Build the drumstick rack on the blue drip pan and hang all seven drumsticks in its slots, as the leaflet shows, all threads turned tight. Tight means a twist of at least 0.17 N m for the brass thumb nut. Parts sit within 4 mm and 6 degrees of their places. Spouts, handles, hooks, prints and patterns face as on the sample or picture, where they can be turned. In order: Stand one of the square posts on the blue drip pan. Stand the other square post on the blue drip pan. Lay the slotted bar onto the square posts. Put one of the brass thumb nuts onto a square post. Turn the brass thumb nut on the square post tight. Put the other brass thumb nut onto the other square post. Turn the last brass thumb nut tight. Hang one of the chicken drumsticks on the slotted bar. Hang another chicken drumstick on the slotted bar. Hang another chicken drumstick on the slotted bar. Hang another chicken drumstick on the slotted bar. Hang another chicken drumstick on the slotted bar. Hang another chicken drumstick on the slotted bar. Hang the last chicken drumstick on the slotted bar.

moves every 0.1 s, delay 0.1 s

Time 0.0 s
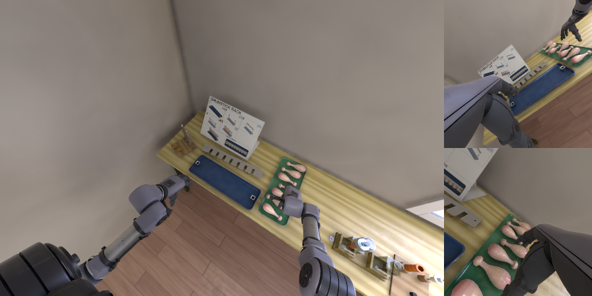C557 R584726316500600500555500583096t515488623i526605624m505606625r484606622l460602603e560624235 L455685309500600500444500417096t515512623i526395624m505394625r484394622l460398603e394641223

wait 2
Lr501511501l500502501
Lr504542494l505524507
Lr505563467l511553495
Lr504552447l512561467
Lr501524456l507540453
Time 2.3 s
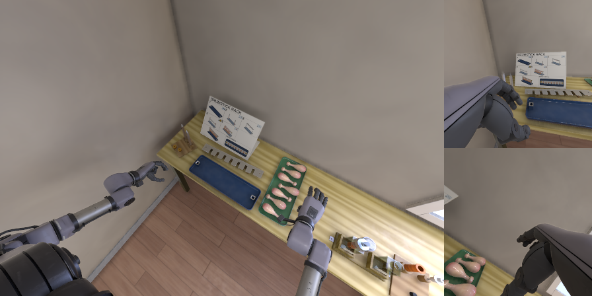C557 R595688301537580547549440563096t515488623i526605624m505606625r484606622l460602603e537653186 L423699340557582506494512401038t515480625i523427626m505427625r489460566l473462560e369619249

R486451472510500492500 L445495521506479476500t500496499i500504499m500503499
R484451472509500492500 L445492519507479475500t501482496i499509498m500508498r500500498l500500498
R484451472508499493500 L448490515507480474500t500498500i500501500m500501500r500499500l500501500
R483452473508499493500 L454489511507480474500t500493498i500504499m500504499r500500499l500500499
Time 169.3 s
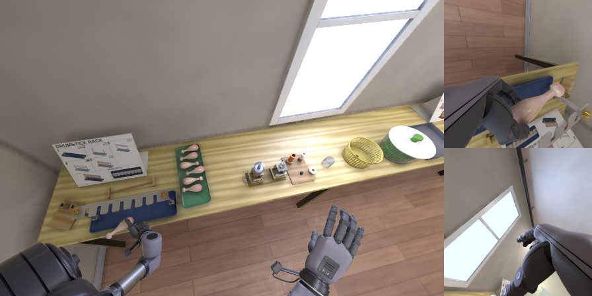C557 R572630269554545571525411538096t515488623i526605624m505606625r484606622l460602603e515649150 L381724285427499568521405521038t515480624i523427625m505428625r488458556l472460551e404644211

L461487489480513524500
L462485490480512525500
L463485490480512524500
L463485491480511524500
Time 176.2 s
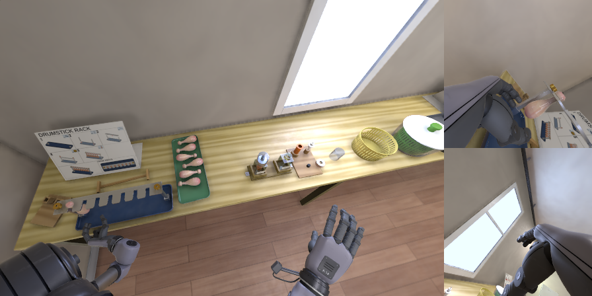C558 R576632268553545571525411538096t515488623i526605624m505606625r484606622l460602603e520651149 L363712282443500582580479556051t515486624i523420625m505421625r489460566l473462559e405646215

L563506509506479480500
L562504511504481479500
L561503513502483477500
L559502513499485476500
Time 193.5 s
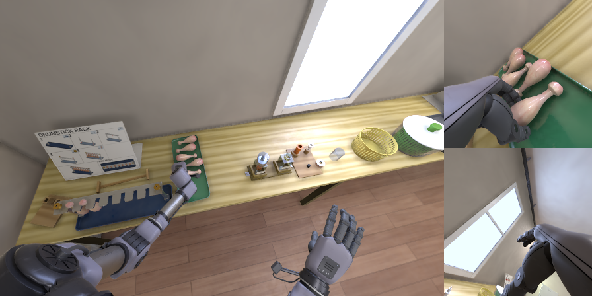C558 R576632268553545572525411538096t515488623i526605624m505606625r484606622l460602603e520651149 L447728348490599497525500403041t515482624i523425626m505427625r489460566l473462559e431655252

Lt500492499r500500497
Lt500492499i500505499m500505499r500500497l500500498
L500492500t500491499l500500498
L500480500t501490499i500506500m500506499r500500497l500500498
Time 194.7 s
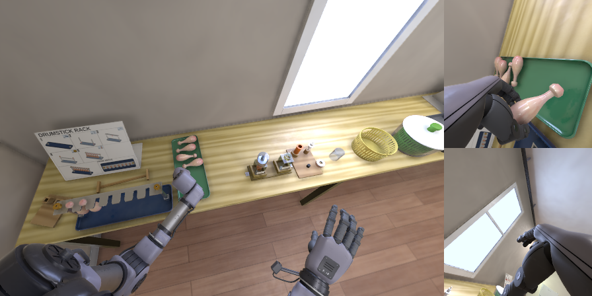C558 R576631268553545572525411538096t515488623i526605624m505606625r484606622l460602603e520651149 L448710325450585483485473405038t515480624i523426625m505428625r488458556l472460551e433656238

L496503461480523517500
L493505463479523516500
L488506468479523516500
L483506471479523516500
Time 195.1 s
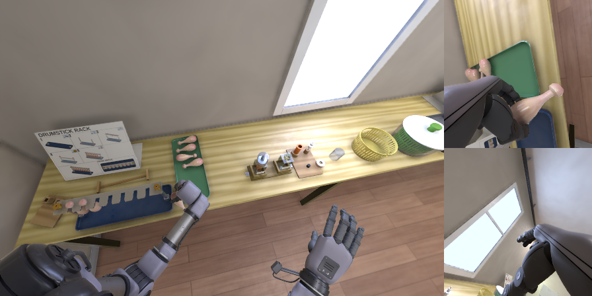C558 R576632268553545572525411538096t515488623i526605624m505606625r484606622l460602603e520651149 L444710308425564483466440427038t515479624i523426625m505428625r488457556l472460551e439656229

L479505474479522516500
L475504478480521517500
L472502481479521517500
L469502483479521517500
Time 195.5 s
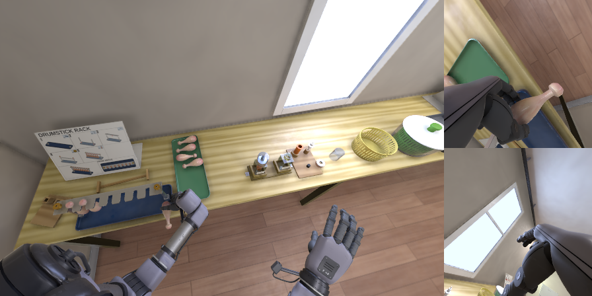C558 R576632268553545572525411538096t515488623i526605624m505606625r484606622l460602603e520651149 L434712297408539495466414462038t515479624i523426625m505428625r488457556l472460551e438655223

L467501486478521518500
L466500487478520518500
L466499489478519517500
L465498489477519517500
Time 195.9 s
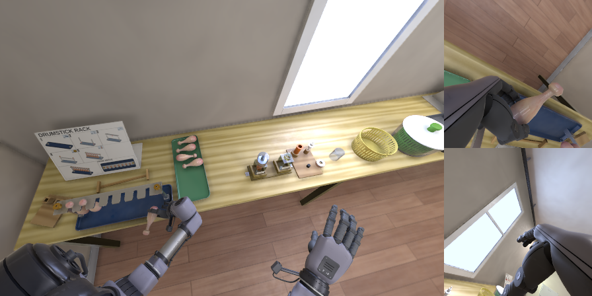C558 R576631268553545572525411538096t515488623i526605624m505606625r484606622l460602603e520651149 L419711292402515516485401502038t515479624i523426625m505428625r488457556l472460551e434655221

L466498490477518517500
L466499490476517518500
L466498491475516518500
L467498491475515517500
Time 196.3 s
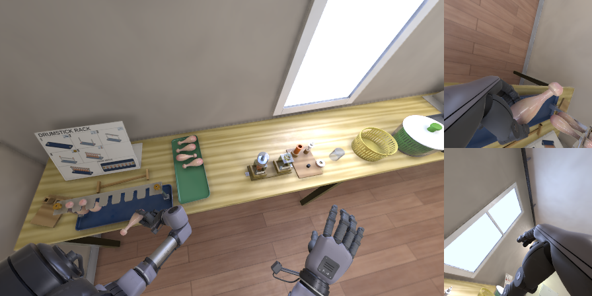C558 R576632268553545572525411538096t515488623i526605624m505606625r484606622l460602603e520651149 L404710288408500540516409537038t515479624i523426625m505428625r488457556l472460551e426653218

L467499492474514516500
L468499492474514516500
L468499493473513517500
L468499492473512517500
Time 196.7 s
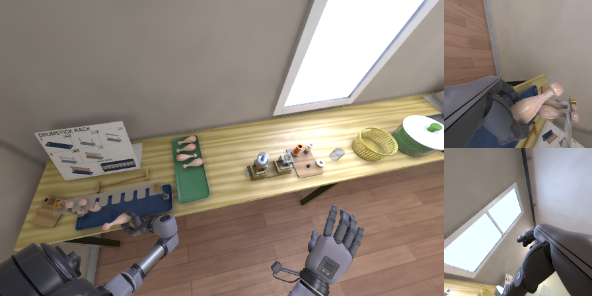C558 R576632268553545572525411538096t515488623i526605624m505606625r484606622l460602603e520651149 L390709286420498560547437562038t515479624i523426625m505428625r488457556l472460551e419651217

L467498493473511516500
L468499494473509516500
L472499495476508515500
L477499496479506512500
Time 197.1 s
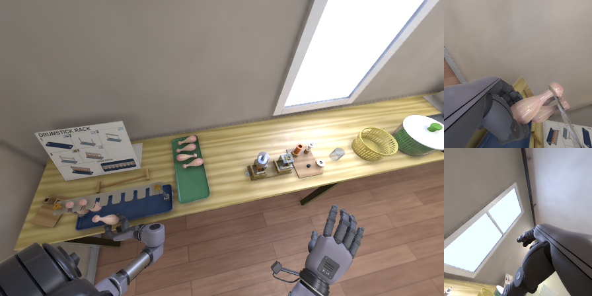C558 R576632268553545572525411538096t515488623i526605624m505606625r484606622l460602603e521651149 L377709283430506571569480570038t515479624i523426625m505428625r488457556l472460551e411649216

L482499496484504510500
L488499498489503507500m500506498
L493499499492502504500
L496499499495501502500
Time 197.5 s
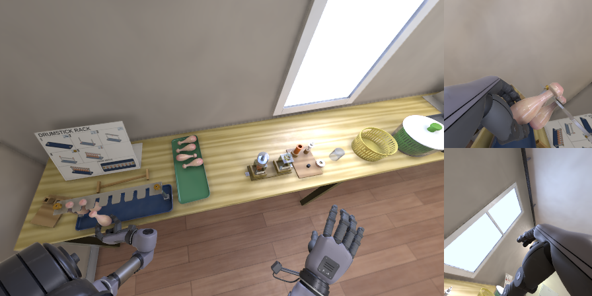C558 R576631268553545572525411538096t515488623i526605624m505606625r484606622l460602603e520651149 L370709282433514573574505567038t515479624i523426625m505428625r488457556l472460551e407647216

L498500499498500502500
L498500500499500501500
L499500500
hold
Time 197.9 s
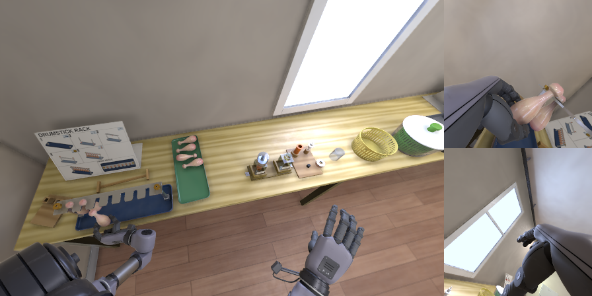C558 R576631268553545572525411538096t515488623i526605624m505606625r484606622l460602603e520651149 L368709282433515573574509566037t515479624i523426625m505428625r488457556l472460551e406647216

hold
hold
L497500510503500502500
L495501520506501504500
L495501525
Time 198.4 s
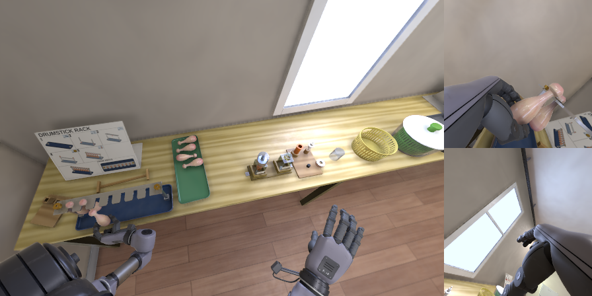C558 R576632268553545571525411538096t515488623i526605624m505606625r484606622l460602603e520651149 L368709283433513573574509566037t515479624i523426625m505428625r488457556l472460551e407648218

L496500523501500501500
L496500522
L496500521501500500500
L496501516502500500500
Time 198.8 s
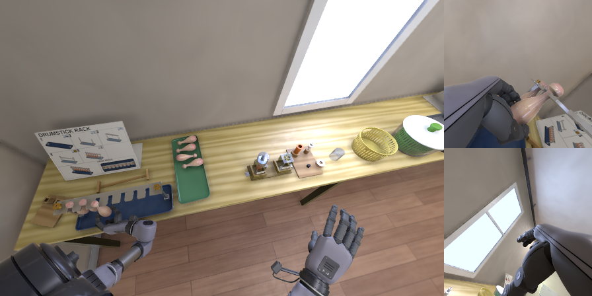C558 R576632268553545572525411538096t515488623i526605624m505606625r484606622l460602603e520651149 L366709293433508574574508566037t515479624i523426625m505428625r488457556l472460551e408650227

L498503509504500501500
L499504505505500501500
L500504504505500501500
hold
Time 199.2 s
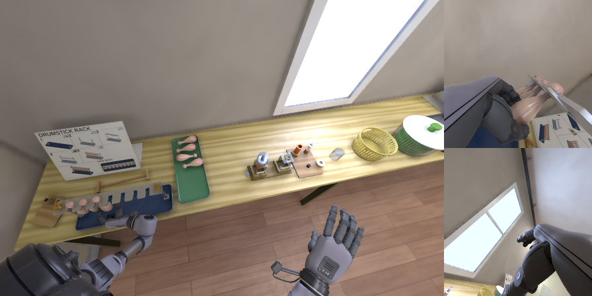C558 R576631268553545572525411538096t515488623i526605624m505606625r484606622l460602603e520651149 L365710298433503574574506567037t515479624i523426625m505428625r488457556l472460551e410651233

L500501500501500500500
hold
L500500500
Lt501492499i500504500m500504499
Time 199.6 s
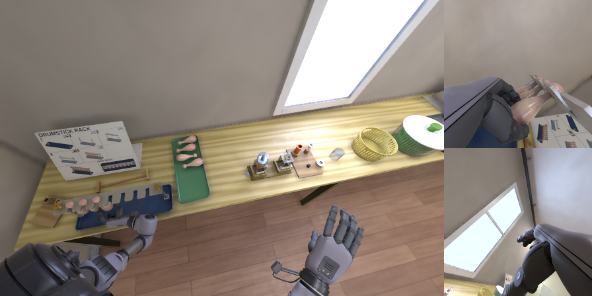C558 R576632268553545572525411538096t515488623i526605624m505606625r484606622l460602603e520651149 L365710299433501574574504567037t515479624i523426625m505428625r488457556l472460551e412652235

Lt500497500i500501500m500502500
Lt500501500i500499500m500499500
hold
Lt500501500i500499500m500499500
Li500499500m500499500
Lt500503500i500497500m500497500
Lt500505500i500495500m500494500r500501503l500501502
Li500496500r500502506l500501504
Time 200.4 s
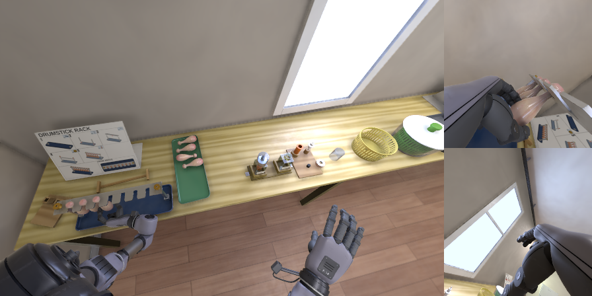C558 R576632268553545572525411538096t515488623i526605624m505606625r484606622l460602603e520651149 L365710299433501574574504567043t514482624i523424626m505425625r488457556l472460551e412652235

Lr500503507l500501504
L502500499r500501506l500501505
L508499491t501500500r500500504l500501504
L518499482500500499500l500501504
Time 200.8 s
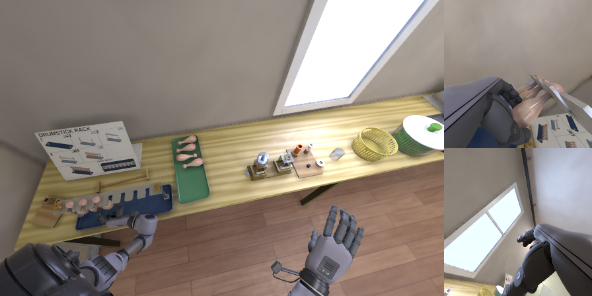C558 R576632268553545572525411538096t515488623i526605624m505606625r484606622l460602603e520651149 L365710298433501574574504567052t514487624i523420626m505420625r489460564l473461556e412652233

L531500480499498494500
L543501487499496488500r500500501
L550501500498495482500
L555499509497494477500
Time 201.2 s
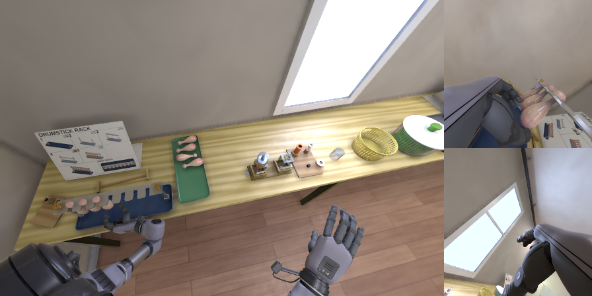C558 R576632268553545572525411538096t515488623i526605624m505606625r484606622l460602603e520651149 L378710292431508572572498569051t515486624i523420626m505420625r489460565l473462559e415652225

L556499514497494474500
L557499515497494472500
L555499514496494471500
L556499514495495469500
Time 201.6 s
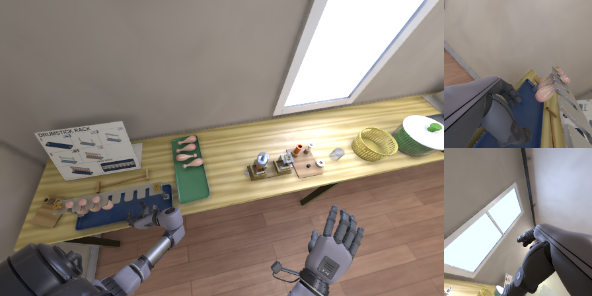C558 R576632268553545572525411538096t515488623i526605624m505606625r484606622l460602603e520651149 L402711296434538565560475576051t515486624i523420626m505420625r489460566l473462559e424654221

L554499514496496470500
L555499515496496470500
L555500515496495471500
L554501514496496471500
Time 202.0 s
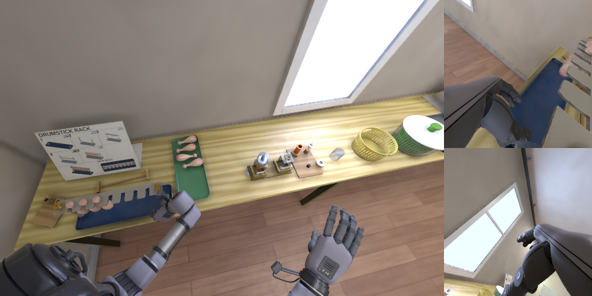C558 R576632268553545572525411538096t515488623i526605624m505606625r484606622l460602603e520651149 L427712302455568557539457582051t515486624i523420626m505420625r489460566l473462559e433655225

L553501514496496472500
L551501513496496474500
L547502512496497476500
L541502511496497478500
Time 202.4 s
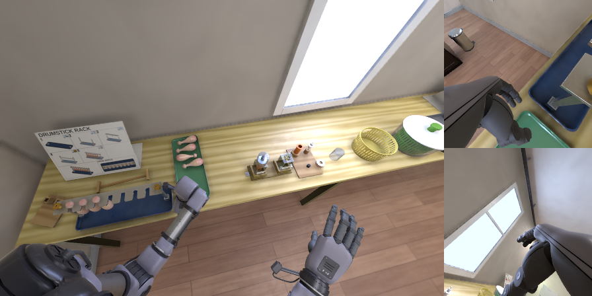C558 R576631268553545572525411538096t515488623i526605624m505606625r484606622l460602603e520651149 L456713309488586550511451586051t515486624i523420626m505420625r489460566l473462559e439656234

L530502509495496481500
L521501506495496485500
L510501503497498492500
hold
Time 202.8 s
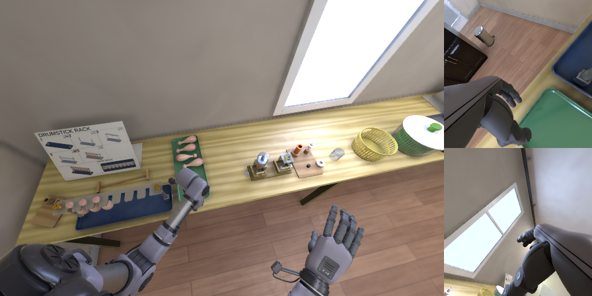C558 R576632268553545572525411538096t515488623i526605624m505606625r484606622l460602603e520651149 L468713312507589545495455589051t515486624i523420626m505420625r489460566l473462559e438656240

L499502500
hold
hold
B507500504
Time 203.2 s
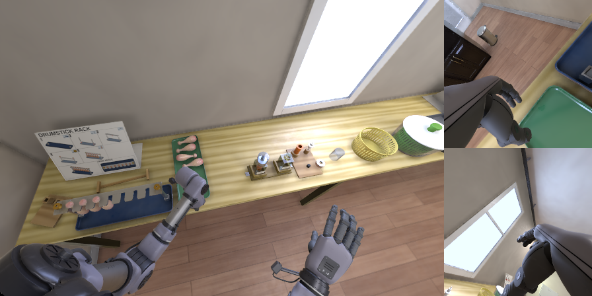C558 R576632268553545572525411538096t515488623i526605624m505606625r484606622l460602603e520651149 L469714312508589544494456590051t515486624i523420626m505420625r489460566l473462559e437656240

B518500511
B531501518
B543501525
B552502530
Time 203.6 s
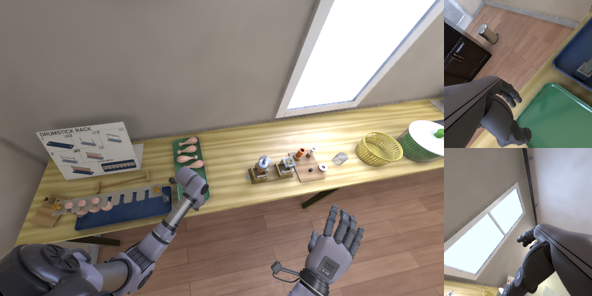C557 R577631271553545572525411538096t515488623i526605624m505606625r484606622l460602603e522650152 L470713314508589544494456590051t515486624i523420626m505420625r489460566l473462559e438655243

B559502534
B562502537
B562502537
B560503536
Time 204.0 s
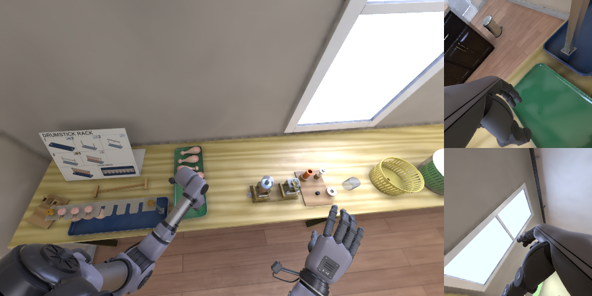C558 R580629277552545572524411538096t515488623i526605624m505606625r484606622l460602603e525649156 L472711319508589545492456589051t515486624i523420626m505420625r489460566l473462559e440654246

B554502532
B546502527
B536501521
B524501514
